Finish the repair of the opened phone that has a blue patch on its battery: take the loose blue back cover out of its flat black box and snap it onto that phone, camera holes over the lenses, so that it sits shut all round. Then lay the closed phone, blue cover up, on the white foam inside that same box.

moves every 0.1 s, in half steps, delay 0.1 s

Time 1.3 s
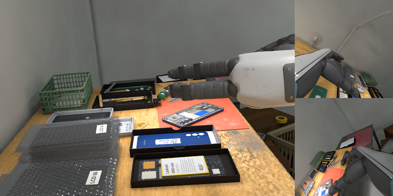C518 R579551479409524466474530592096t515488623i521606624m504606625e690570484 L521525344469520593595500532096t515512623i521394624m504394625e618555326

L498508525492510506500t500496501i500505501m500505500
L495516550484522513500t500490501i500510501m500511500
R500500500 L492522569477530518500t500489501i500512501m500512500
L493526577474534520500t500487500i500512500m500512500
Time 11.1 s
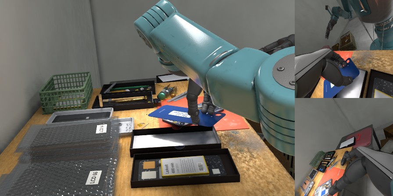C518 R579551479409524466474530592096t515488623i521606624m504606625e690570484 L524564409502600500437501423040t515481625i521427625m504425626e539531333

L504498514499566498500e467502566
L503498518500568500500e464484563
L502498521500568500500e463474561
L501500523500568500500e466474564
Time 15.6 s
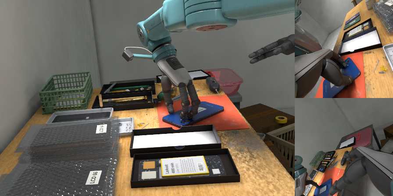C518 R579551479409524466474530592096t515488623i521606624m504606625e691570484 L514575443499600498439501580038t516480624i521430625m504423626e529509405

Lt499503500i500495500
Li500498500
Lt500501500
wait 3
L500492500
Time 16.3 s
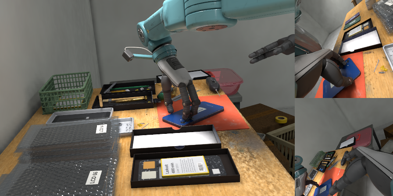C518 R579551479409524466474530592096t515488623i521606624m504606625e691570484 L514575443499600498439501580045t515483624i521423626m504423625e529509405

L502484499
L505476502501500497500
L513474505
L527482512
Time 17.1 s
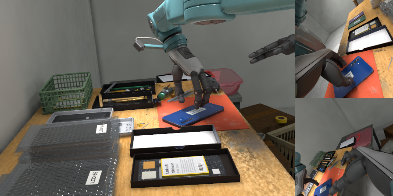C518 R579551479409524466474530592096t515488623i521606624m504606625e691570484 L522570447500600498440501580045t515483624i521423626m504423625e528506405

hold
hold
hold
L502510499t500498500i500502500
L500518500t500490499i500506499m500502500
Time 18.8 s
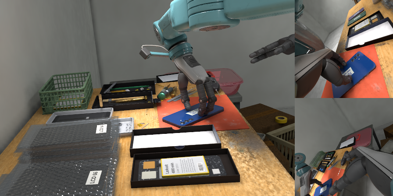C518 R579551479409524466474530592096t515488623i521606624m504606625e691570484 L525576448500600499439501580035t516476624i521426625m504425625e530510407

hold
L499534498t498513501i500499500
Lt498514501
L497532499t498516501i500496500m499499501
L498524501t498523500i500489500m499492501
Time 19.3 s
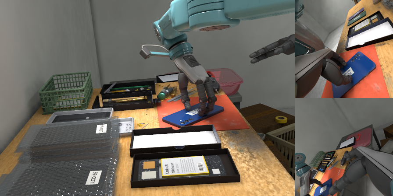C518 R579551479409524466474530592096t515488623i521606624m504606625e691570484 L525576448499600499439501580035t516477624i521427625m504426625e529510407

L498512501t498532499i500481500m499485501
L498498501t498538497i500477499m500478500
L500486500t499534495i500487499m500480499
L503472501t500506499i500499500m500488499
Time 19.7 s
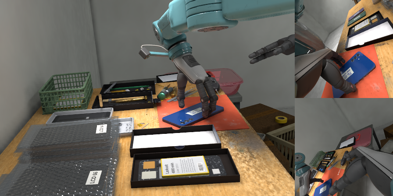C518 R579551479409524466474530592096t515488623i521606624m504606625e691570484 L524575448500600499439501580084t514507623i521406625m504410626e529510406

L503468503t501488502i500505501m500501500e497478499
L503482501t501483504m500506501
L500494500499498498500t501488502
L500500500
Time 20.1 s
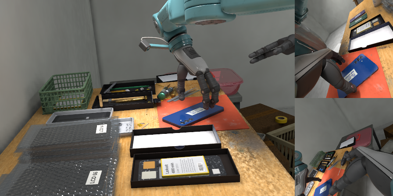C518 R579551479409524466474530592096t515488623i521606624m504606625e690570484 L525570448500600498439502580077t515501624i521409626m504407625e528506406

hold
hold
hold
L497508499
L493514499500498500500
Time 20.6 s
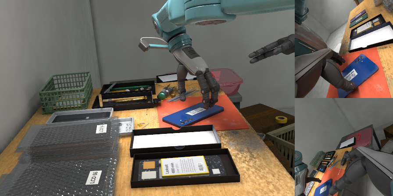C518 R579551479409524466474530592096t515488623i521606624m504606625e690570484 L525570448501600498439502579073t515497625i521410626m504409626e529507406

L493518499
L495516498501498502500
L497516499
L497514499
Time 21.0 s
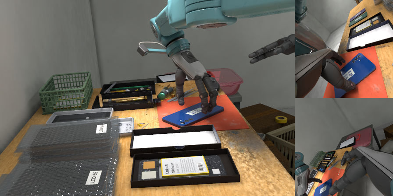C518 R579551479409524466474530592096t515488623i521606624m504606625e690570484 L524573448501600498438502578073t515497625i521410626m504409626e529508406

L498512501
L498508501
hold
hold
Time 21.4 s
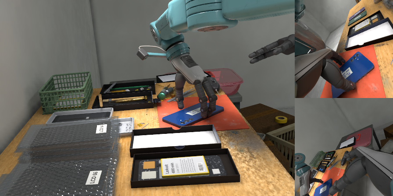C518 R579551479409524466474530592096t515488623i521606624m504606625e690570484 L523576448500600499438501578073t515497625i521410626m504409626e529510407

hold
Lt500496500i500504500m500505500
hold
Lt500496500i500504500m500505500
Lt500496500i500504500m500505500
Lt500496500i500504500m500505500
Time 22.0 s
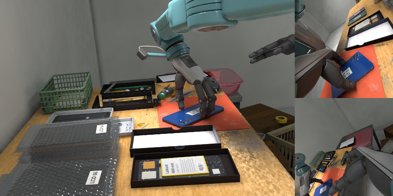C518 R579551479409524466474530592096t515488623i521606624m504606625e690570484 L523576448500600499438501578064t515493625i521415626m504414626e529510407

L500502500t500496500i500504500m501500500
Lt500496500i500504500
Lt500496500i500500499
Lt500496500
Lt500496500
Lt500496500i500500501
Lt500496500i500500501
Lt500500499i500502501
Lt500493499i500506499m500503499
Lt501485498i500511499m500506499
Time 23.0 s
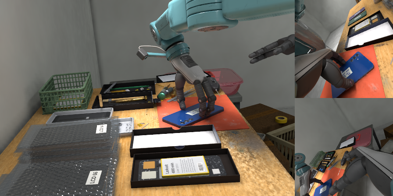C518 R579551479409524466474530592096t515488623i521606624m504606625e690570484 L523576448500600498438501578059t515489624i521416626m505413626e529510407

Lt501479498i500514499m500507499
hold
hold
hold
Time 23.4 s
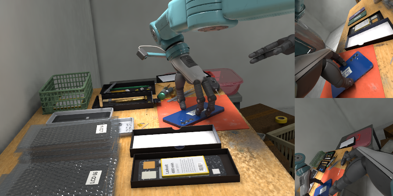C518 R579551479409524466474530592096t515488623i521606624m504606625e690570484 L523576448500600499438501578051t515486624i521429625m504410626e529510407

hold
Lt501483497m500510499
Lt500489498i500495500m500508499
Lt500502500i500486501m500503500
Lt500510500i500481501m499500500
Lt500512500i500483501m500499500
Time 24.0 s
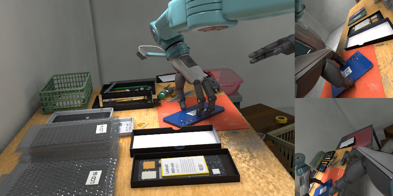C518 R579551479409524466474530592096t515488623i521606624m504606625e690570484 L523576448500600499438501578054t515486624i521423625m504411626e529510407

Li500485500
Lt500505500i500490499
Lt500501500i500497499
Li500502500
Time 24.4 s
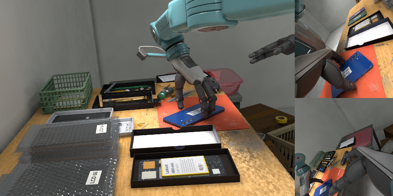C518 R579551479409524466474530592096t515488623i521606624m504606625e690570484 L523576448500600498438501578074t515497624i521406625m504410625e529510407

Li500504500
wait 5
L501500497500498500500
hold
L501502497
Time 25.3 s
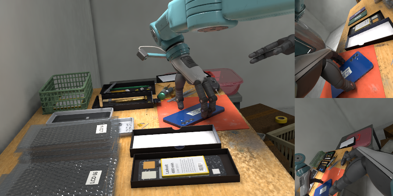C518 R579551479409524466474530592096t515488623i521606624m504606625e690570484 L523576448500600498437502578072t515497624i521410625m504410625e529510406

L504502498
hold
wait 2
Lt500495500i500506500m500505500
hold
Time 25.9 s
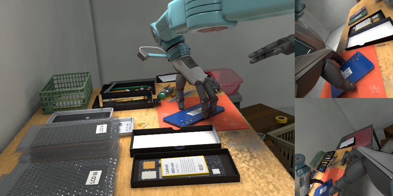C518 R579551479409524466474530592096t515488623i521606624m504606625e690570484 L524576447500600499437501578072t515497624i521410625m504410626e529510406

Lt500501500i500506500m500505500
Lt500502500i500506500m500499500
Li500506500
Lt499500500i500501500m500500499
Lt500492500i500505500m500504499
Lt500484500i500510500m500506500
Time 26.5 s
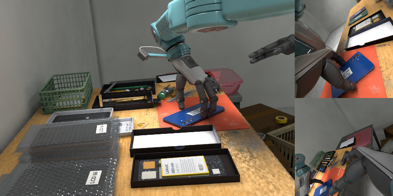C518 R579551479409524466474530592096t515488623i521606624m504606625e690570484 L524576447501600498437502578067t515497624i521417625m504412625e529510406

Lt501478499i500514499m500507500
hold
Lt501484499
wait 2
L498498501
L498492501
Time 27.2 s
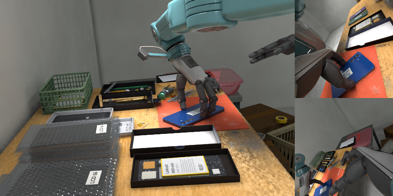C518 R579551479409524466474530592096t515488623i521606624m504606625e690570484 L524576447500600499437501578059t515491625i521418626m504415625e529510406

L498482501
L500474500
L500466500
L499462498500498500500
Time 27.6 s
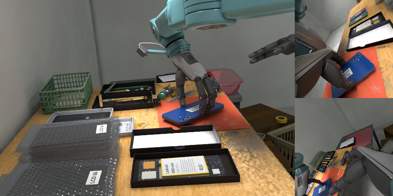C518 R579551479409524466474530592096t515488623i521606624m504606625e690570484 L524573447500600499437501578059t515491625i521418626m505416625e528508405

L497462493500486500500
L496468484500474500500e486482473
L493480479499464498500e484486463
L490486476499458498500e484492457
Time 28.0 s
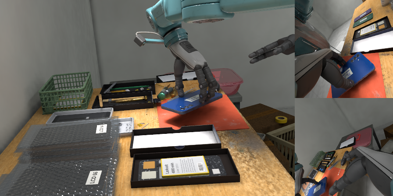C518 R579551479409524466474530592096t515488623i521606624m504606625e690570484 L523566446500600499430501571059t514491625i521418626m505416625e526505402

L489490474500450500500e482498447
L490492472500446500500e482498438
L489494468500442500500e483500429
L486494467500438500500e486500421
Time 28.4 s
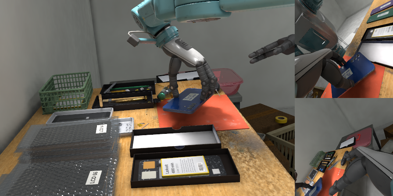C518 R579551479409524466474530592096t515488623i521606624m504606625e690570484 L521563440501600499410501543059t514491625i521418626m505416625e523504391

R500500500 L484494463502432499500e489498411
L485496461502428499500e494496403
L485496461500424500500e500498398
L484496461500422500500e507498399
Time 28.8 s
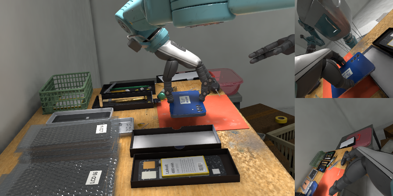C518 R579551479409524466474530592096t515488623i521606624m504606625e691570484 L518563433501600500400501495059t514491625i521418626m505416625e520503372

L484498461499424498500e516496400
L485500461499428498500e522494404
L486500462500432500500e525494411
L486498467500436500500
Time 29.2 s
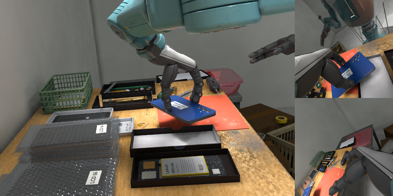C518 R579551479409524466474530592096t515488623i521606624m504606625e691570484 L515562425502600500418501443059t514491625i521418626m505416625e523503352

L488498471502440499500
L488502472500444500500
L489502474500450500500
L492502475500454500500
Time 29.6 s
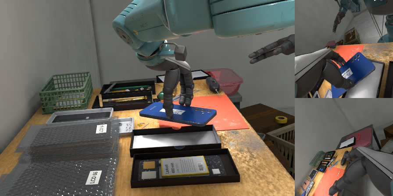C518 R579551479409524466474530592096t515488623i521606624m504606625e691570484 L512562418501600501452501413059t514491625i521418626m505416625e529502336

L491502478500460500500
L492502482500464500500
L494504485500470500500
L495506487500474500500
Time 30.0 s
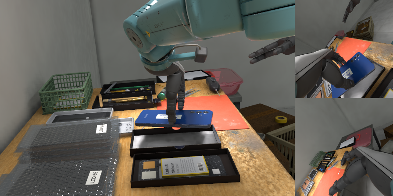C518 R579551479409524466474530592096t515488623i521606624m504606625e691570484 L510563413501600501480501402059t514491625i521418626m505416625e534501328

L495508489500478500500
L496508491500484500500
L500506496500492500500
hold
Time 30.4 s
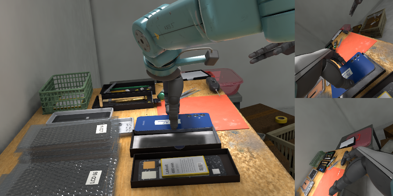C518 R579551479409524466474530592096t515488623i521606624m504606625e691570484 L509565411500600502497502400059t514491625i521418626m505416625e537501324

hold
hold
L498508501500498500500
L499518503
L501526502
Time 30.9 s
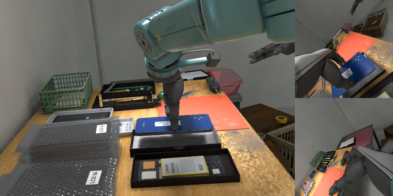C518 R579551479409524466474530592096t515488623i521606624m504606625e691570484 L509566411500600502498502400059t514491625i521418626m505416625e537501324

L500526500
L500524500
L500520500
L500516500
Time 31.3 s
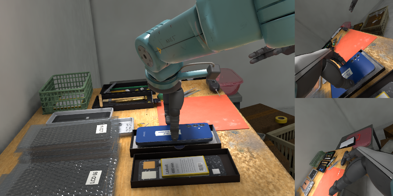C518 R579551479409524466474530592096t515488623i521606624m504606625e691570484 L509571411500600502499502400059t514491625i521418626m505416625e536502326

L500514500
L500510500
L500508500
hold
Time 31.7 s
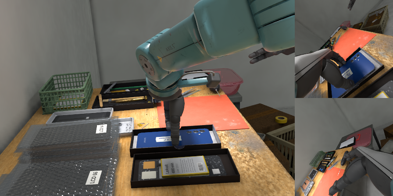C518 R579551479409524466474530592096t515488623i521606624m504606625e691570484 L509575411500600502499502400059t514491625i521419626m505416625e536503326

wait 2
Lt501485499i499510499
Lt501492500i499504500m500501500
Lt501499500i500498500m500499500
Lt501501500i500495500m500498500
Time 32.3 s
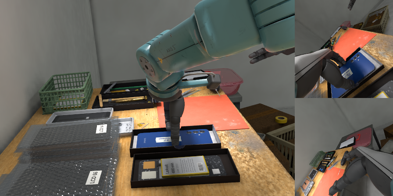C518 R579551479409524466474530592096t515488623i521606624m504606625e691570484 L509575411500600502499502400059t514491625i521419626m504416625e536503326

L500498500
L500490500t500502499m499497500
L500478500
L500466500t500501500
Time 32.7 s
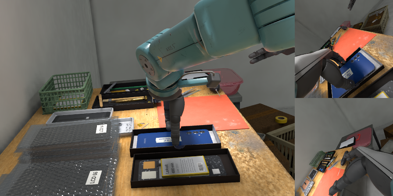C518 R579551479409524466474530592096t515488623i521606624m504606625e691570484 L509574411500600502499502400063t515492625i521414626m504414625e536503326

L502454499m500501500
L502446499500498500500m500501500
L506436498500492500500t500499500
L511428495500482500500
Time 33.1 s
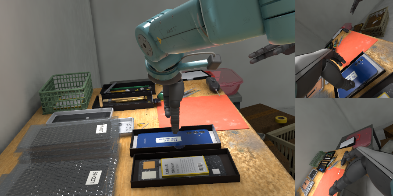C518 R579551479409524466474530592096t515488623i521606624m504606625e691570484 L509565411500600502499502400064t515493625i521414626m504414625e537501324

L518424492500474500500
L522426491500468500500
L522432491500466500500
L522440491500466500500e517500480
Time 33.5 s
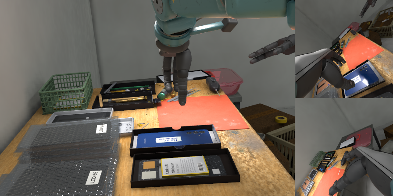C518 R579551479409524466474530592096t515488623i521606624m504606625e691570484 L513549410500600502516502401063t515492624i521414626m504414625e542499319

L517456493499476498500e512504486
L507480497499488498500e504502494
Le499500498
hold
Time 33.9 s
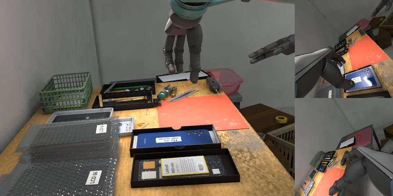C518 R579551479409524466474530592096t515488623i521606624m504606625e690570484 L516540408499600501534501406063t515492624i521414626m504414625e545499316

hold
hold
hold
hold
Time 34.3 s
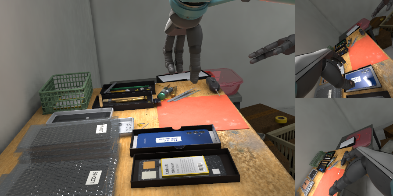C518 R579551479409524466474530592096t515488623i521606624m504606625e690570484 L516540408500600501534501406063t515492624i521414626m504414625e545499316

hold
hold
hold
hold
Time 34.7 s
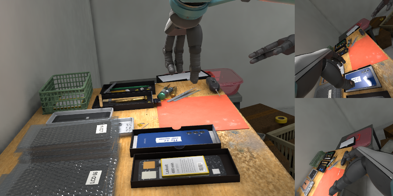C518 R579551479409524466474530592096t515488623i521606624m504606625e690570484 L516540408500600501534501406063t515492624i521414626m504414625e545499316

done
